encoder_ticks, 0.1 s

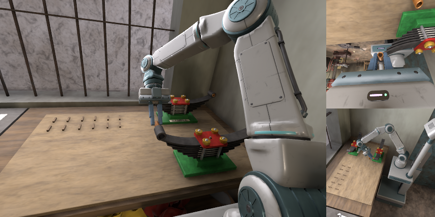R joints 13 38 39 96 -5 93 29, 426 130 176, -68 0 -73, 1 -100 0, 17. Torso joints 495. Base. Camera -32 256 462, 86 -27 -44, -25 -96 11
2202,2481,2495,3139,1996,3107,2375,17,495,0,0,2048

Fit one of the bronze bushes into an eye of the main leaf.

2202,2482,2495,3151,2003,3112,2377,8,495,0,0,2048
